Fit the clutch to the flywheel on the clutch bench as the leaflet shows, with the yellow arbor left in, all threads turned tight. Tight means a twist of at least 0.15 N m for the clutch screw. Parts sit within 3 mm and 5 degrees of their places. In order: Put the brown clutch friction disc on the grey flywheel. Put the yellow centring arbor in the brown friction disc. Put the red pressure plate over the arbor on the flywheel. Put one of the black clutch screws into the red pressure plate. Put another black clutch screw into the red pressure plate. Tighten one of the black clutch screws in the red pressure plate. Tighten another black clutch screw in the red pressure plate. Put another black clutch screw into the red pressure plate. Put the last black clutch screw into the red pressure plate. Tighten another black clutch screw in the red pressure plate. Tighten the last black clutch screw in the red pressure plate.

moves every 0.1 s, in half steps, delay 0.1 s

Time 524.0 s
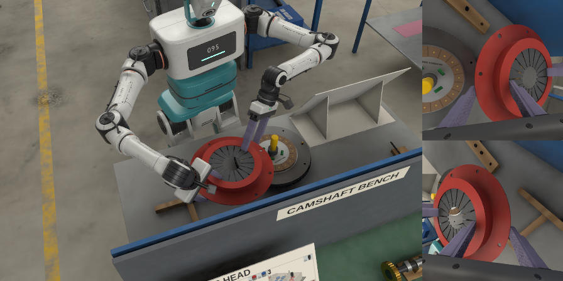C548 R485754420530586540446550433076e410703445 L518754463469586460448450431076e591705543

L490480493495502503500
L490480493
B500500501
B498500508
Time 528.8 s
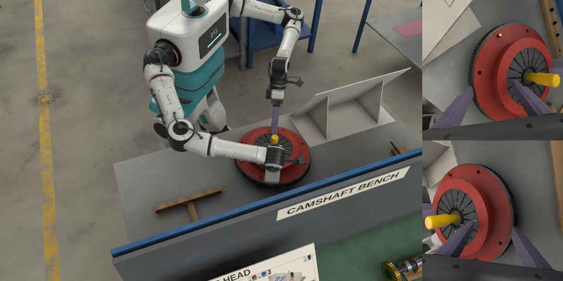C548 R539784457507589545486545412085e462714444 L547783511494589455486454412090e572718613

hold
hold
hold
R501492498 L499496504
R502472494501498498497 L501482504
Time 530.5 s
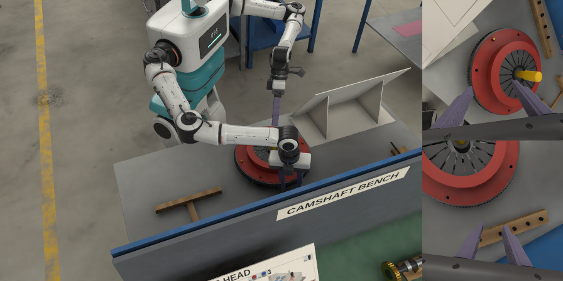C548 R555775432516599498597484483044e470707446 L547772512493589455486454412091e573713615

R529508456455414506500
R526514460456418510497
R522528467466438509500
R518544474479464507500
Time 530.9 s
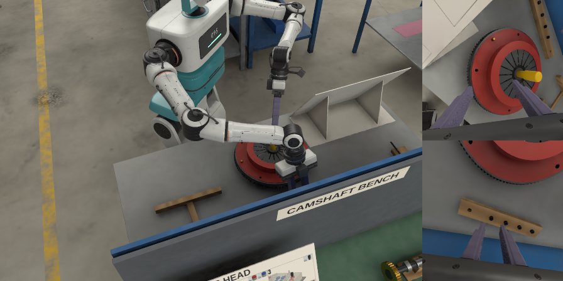C548 R561777422518595476588495547032e474706448 L547773512493589455486454412091e573713615

R509546484491484504500
R504538495
R500520500
hold
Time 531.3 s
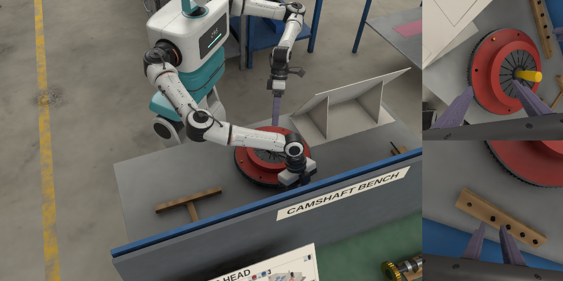C548 R562786419519594472582500557032e477710450 L547773512493589455486454412091e573713615

hold
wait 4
R498500499
hold
hold
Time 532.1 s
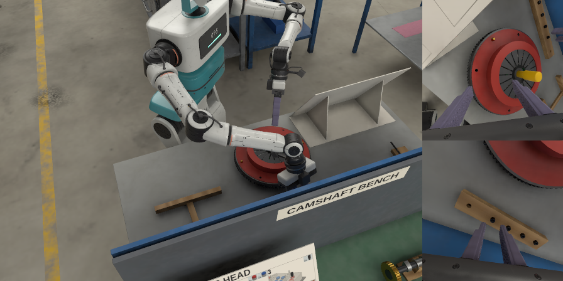C548 R562786420519594472582500557032e476710450 L547773512493589455486454412091e573713615

hold
R501516498
R501532496
R501538496
R501532498
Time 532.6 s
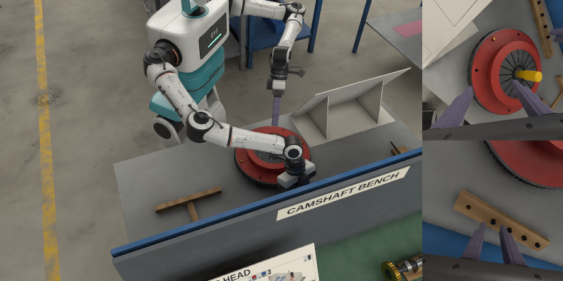C548 R562790419519594472583500556032e477711451 L547772512493589455486454412091e573713615

R498518499
hold
R500500500
R500500500500500500468
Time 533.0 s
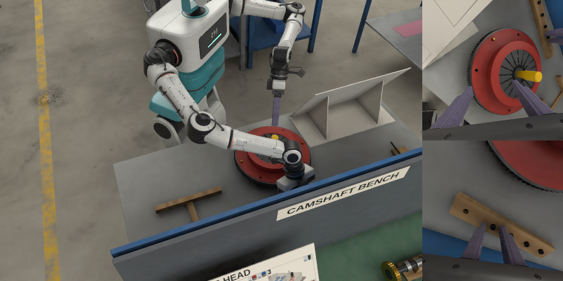C548 R562794419519594472582500557032e477714451 L547772512493589455486454412091e573713615

hold
hold
hold
hold
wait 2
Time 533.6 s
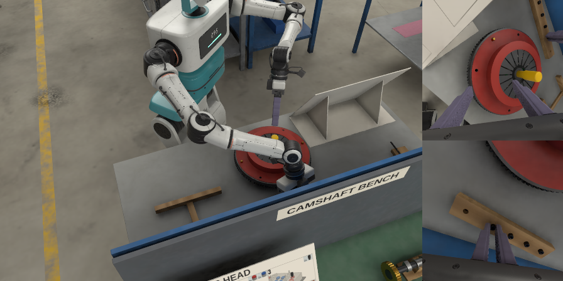C548 R562794419519594472582500557012e477714451 L547772512493589455486454412091e573713615

hold
R500480500 L508486509497506495500
R501460504500498500500 L518470518495512488500
R501442525501490502500 L529450529491520479500
R500436550502480507500 L539436538489528472500
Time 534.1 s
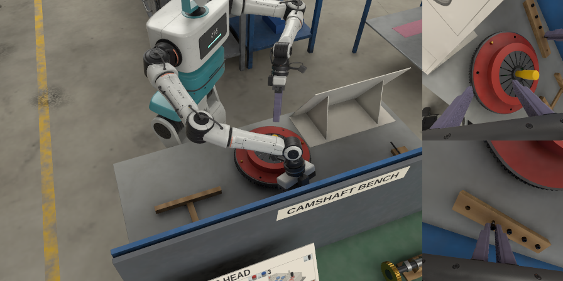C548 R562788420519594473582500558012e477712450 L550768515496588453478453415091e573711618

R502444575504468509500 L545428546488530468500
R502456594504460509500e497472495 L547424549489532466500
R502462602506458510500e504470499 L547420549489532464500
R500462604506458510500e508476502 L547420549490530462500e484460577
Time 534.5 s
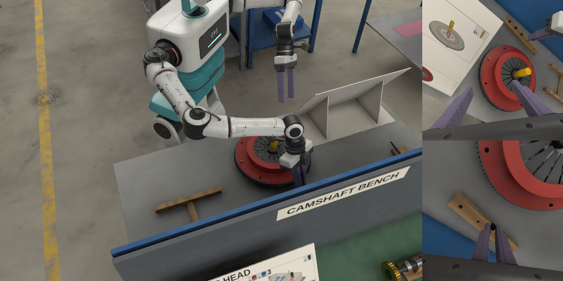C548 R563777438520596480564503577012e475705448 L560752525506583444447455428091e573704633

R499464606506456510500 L547422549492530462500
R497466605504454507500 L547422549494530461500
R493472606505454505500 L548422549495528459500
R486476606507456506500 L547422547497528460500
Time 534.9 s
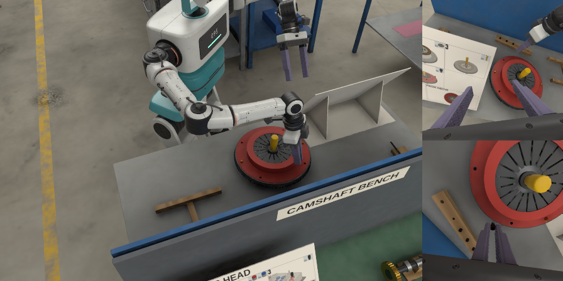C548 R563769461519598489534504594012e477700449 L570734536516576437421472446091e569697650

R481480605507456504500 L544426544498526462500
R476484606506454502500 L540434541498522464500
R469490603506454502500 L529452531499516473500
R463494602506454502500 L517468519499510483500
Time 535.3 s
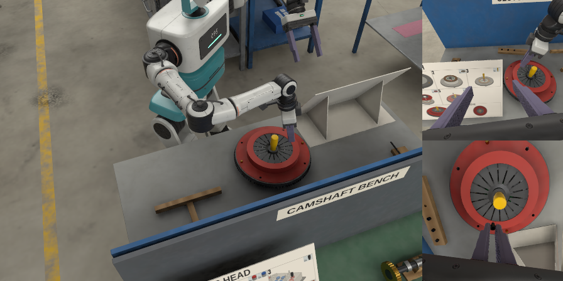C548 R558765484519598500500500600012e478699450 L580718545525568431408495462091e562694663

R459500601506456500500 L510484509500504492500
R457504602505456497500
R453504599505456497500 L501500498500500500500
R453504599505456497500
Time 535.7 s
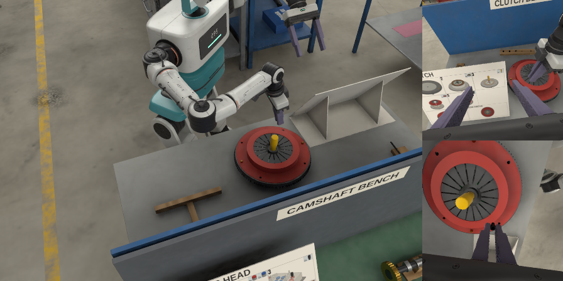C548 R549765507519598509466498594012e480700451 L581715547526567430406500465091e560694665

R453504599507456496500
R451506598505456495500
R451504598506458493500
R453504599506458493500
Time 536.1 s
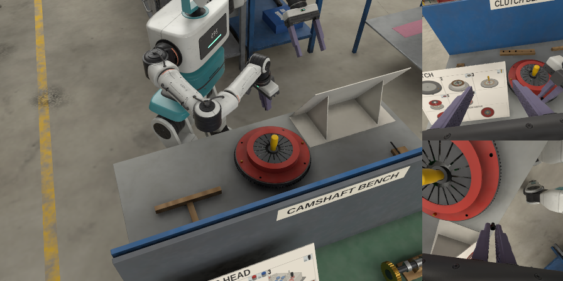C548 R538766529517597519437496577012e483702454 L581715547526567430406500465091e560694665

R453506599507456491500
R455510593507458491500
R465528573504468493500
R475546551504478495500
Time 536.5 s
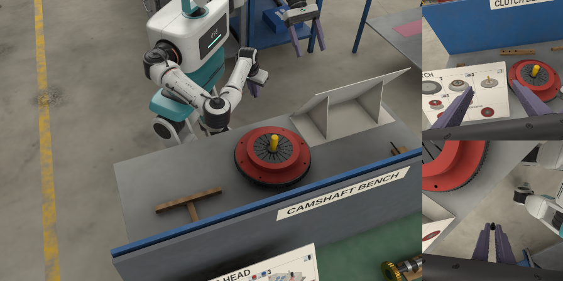C548 R529768550516595528415499553012e490705460 L581715547526567430406500465091e560694665

R487546525503490497500
R496538507 L500500500
R500522500
R500506500500500500500
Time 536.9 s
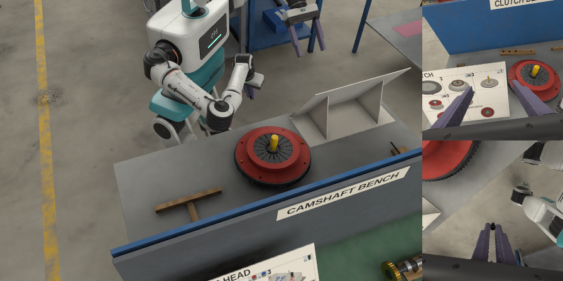C548 R526777555516594531412499547012e492712463 L581715547526567430406500465091e560694665

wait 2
B500500499
B502500493
B505500482
B508500470
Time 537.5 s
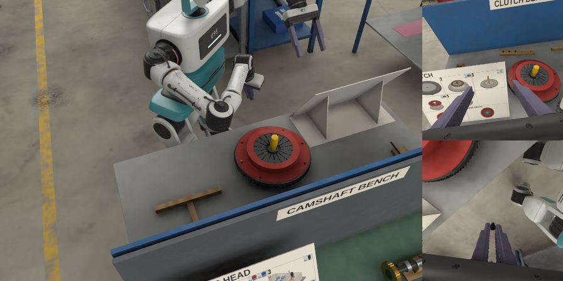C548 R526777555516594530412500548012e492712463 L581715546526567430406500465091e561694664

B510499458
R501500498 L499500498 B513499448
B515499439
B517499432
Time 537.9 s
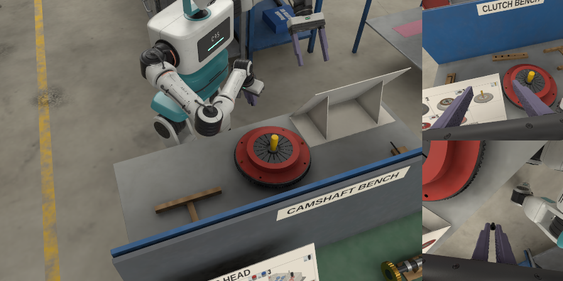C548 R527777544520594528419500558012e481712457 L580715528517567428403500477091e575694648

L501500498 B518499428
L499500498 B518499426
B518499425
R498500499 B518499427
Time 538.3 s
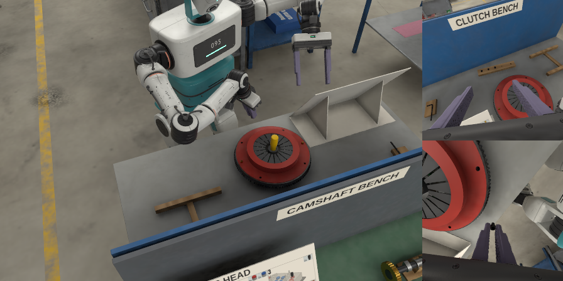C548 R525777524525594523433500575012e461712449 L574715497501567426400500499091e595694616

B517499432
B516499438
B513499446
B511499455
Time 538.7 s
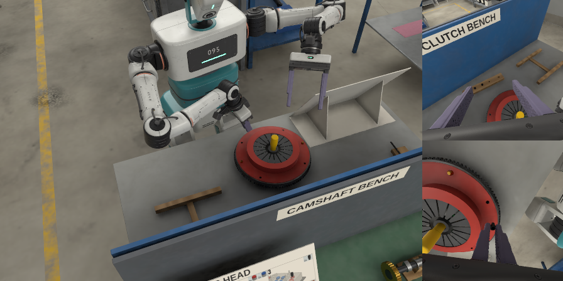C548 R519777506530594517451499587012e441712446 L561716470485567427402500520091e606694581

L501498502 B508500466
R502500501 B505500479
L503500503 B502500491
R501500502
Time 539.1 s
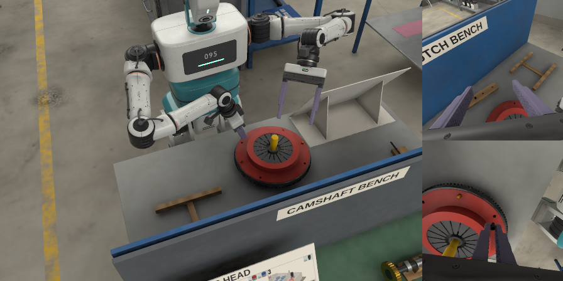C548 R514777497531594514461499592012e430712447 L552716457477567430405500531091e609694562

hold
hold
hold
L512516493500510485496
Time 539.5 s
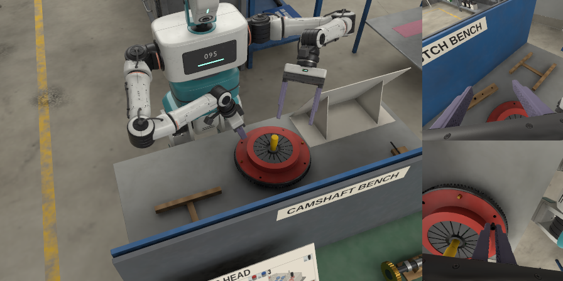C548 R514777498531594514461500592012e430712447 L552715457477567429405500531091e609694562

L526532482500522469488
L541552472503534453500
L554568465505546439479
L561578461506554433500
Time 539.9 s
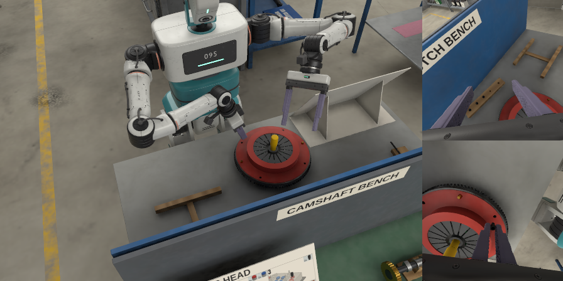C548 R514777498531594514461500592012e430712447 L557722453481572433413519545079e609695559

L563580460509560430491
L565580460513564431500
Re498500499 L564580458515566433492e486500446
L566580458517568438500
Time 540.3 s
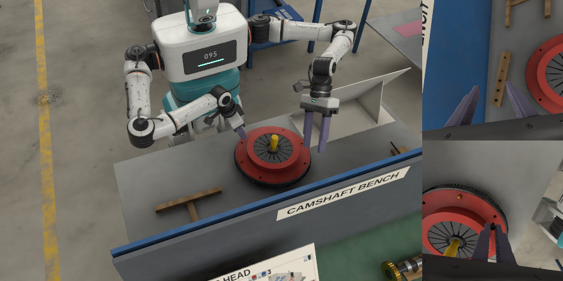C548 R514777498531594514461500592012e430712447 L571740444494583445460549578061e607697548

L566578458521570441491
L565580460525572443500
L563578460526572445491
L563580462529574450500
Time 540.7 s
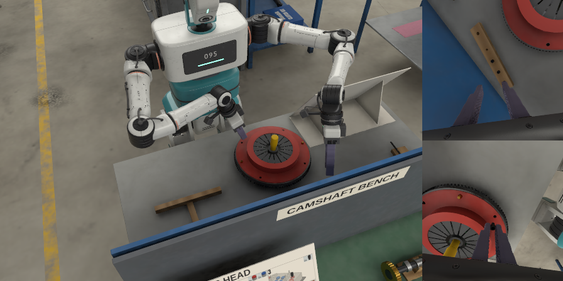C548 R514777498531594514461500592012e430712447 L585758435507591458528538588044e603698535

L560582463532572455497
L546580471524554467500
L526578482514530481500
L513562491505514491500
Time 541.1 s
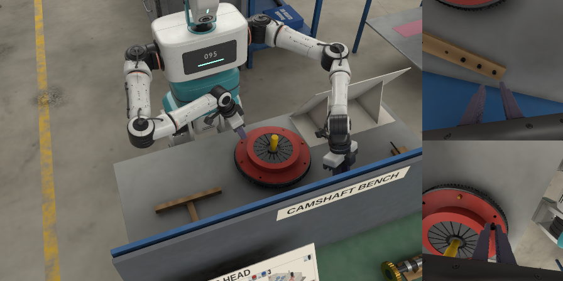C548 R514777498531594514461500592012e430712447 L598776427519594472575504566032e594703520

L505542495501504498500
L501522498
hold
hold
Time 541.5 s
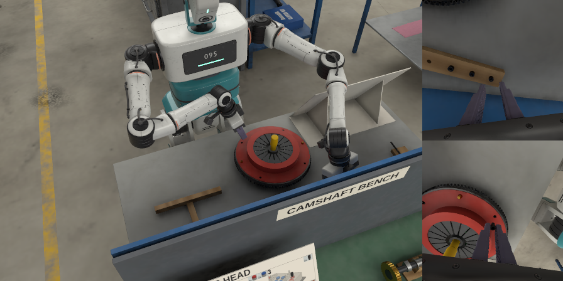C548 R514777498531594514461500592012e430712447 L599786426521594473579500561032e591707518

hold
L500516500
L500532500
L498536499
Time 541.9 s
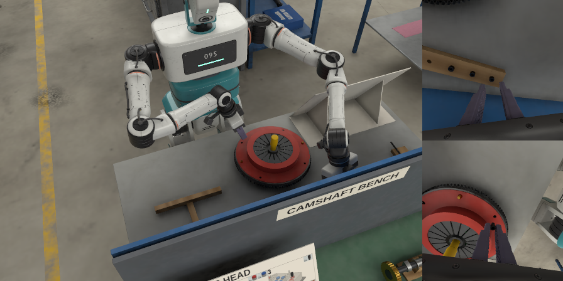C548 R514777498531594514461500592012e430712447 L599787426521594473579500561032e591708518

L500528500
L499518502
L500506500
hold
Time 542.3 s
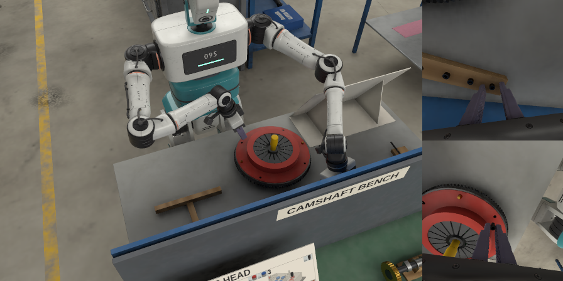C548 R514777498531594514461500592012e430712447 L599794426521594473579500562032e590711517

L500498500500500500468
hold
hold
hold
hold
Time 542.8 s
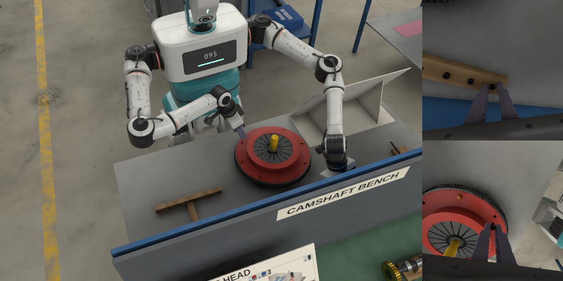C548 R514777498531594514461500592012e430712447 L599794426521594473579500561013e590711517

hold
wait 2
L500480500
L499460504500496500500
L498448516498480508500
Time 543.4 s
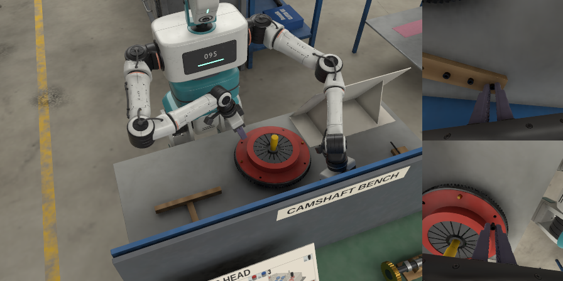C548 R514777498531594514461499592012e430712447 L599792426521594473579500561012e591710517

L496448528493458519500
L495458538490432528500
L495468546490414537500
L494474550491406539500e526488539
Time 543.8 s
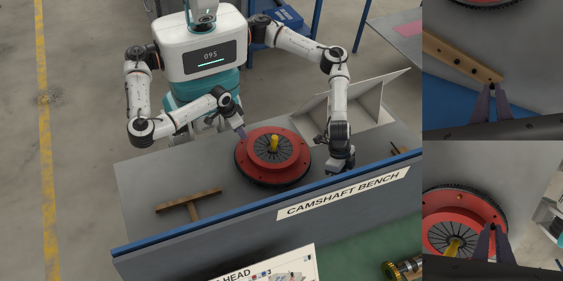C548 R514777498531594514461500592012e430712447 L599781432517595474555512583012e596706523

L493478554493404538500
L492478556496402536500
L492478556500402537500
L491478554502402536500
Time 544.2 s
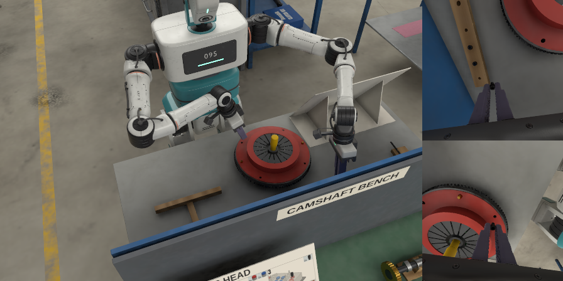C548 R514777498531594514461499592012e430712447 L597776444507597478481523595012e602704533

L492478552505402535500
L492478550507402533500
L491480547510402532500
L488484542512402530500e510492532
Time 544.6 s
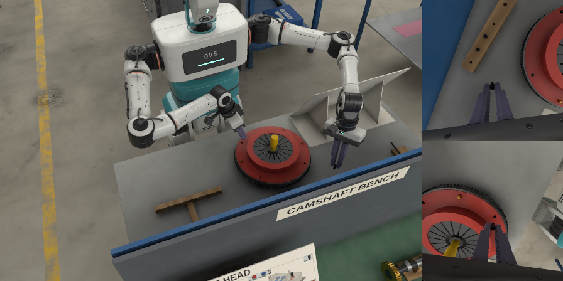C548 R514777498531594514461499592012e430712447 L595771455496598482417507555012e606703542

L487484540515402529500e508490529
L486486535517402528500e506492523
L483488531519402528500
L474488532523402527500
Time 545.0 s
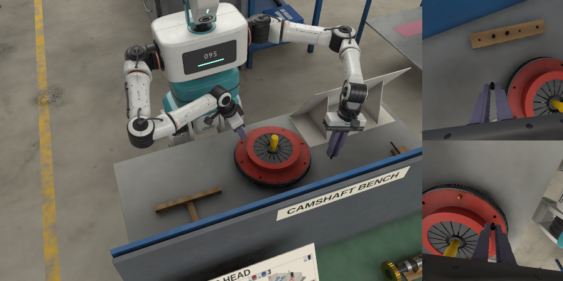C548 R514777498531594514461499592012e430712447 L593767464486598485403484483012e608702549

L465488534526402526500
L454494522528402525500
L446502508531402523500
L447512495533404522500
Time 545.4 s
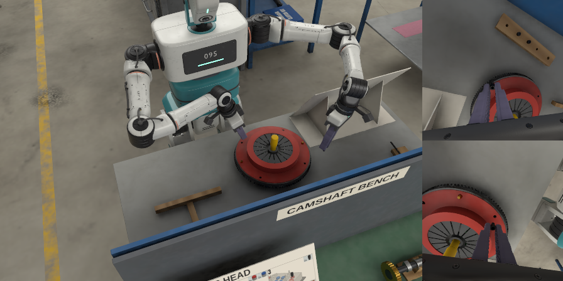C548 R514777498531594514461500592012e430712447 L585765471476596490445478419012e608701552

L450520492534410520500e495504480
L459532492527430516500e496504484
L469544493516456509500
L483546495507480504500
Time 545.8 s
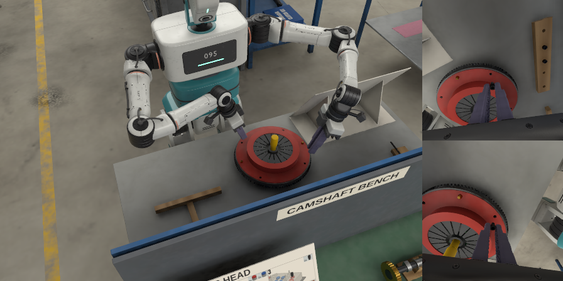C548 R514777498531594514461500592012e430712447 L574769470467594494508496400012e607702548

L494540498501494502500
L500522500
hold
hold
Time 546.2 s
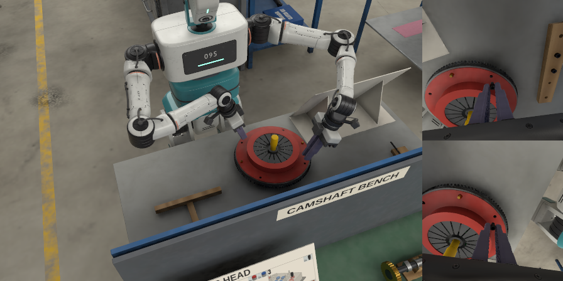C548 R514777498531594514461500592012e430712447 L572778469466594494518500402012e607705547

R499516504 L500514500
R498530506 L499528502
R499532504 L499532502
R499528502 L500526500
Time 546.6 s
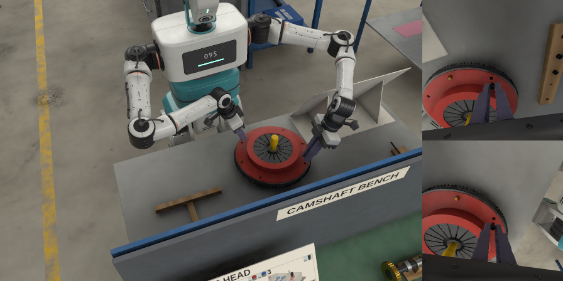C548 R514781498531594514461500592012e430714447 L572781469466594494518500402012e607707547

R499524502 L500524500
R500522500 L500522500
R500514500 L500512500
R500506500502506501500 L500510500501504498500
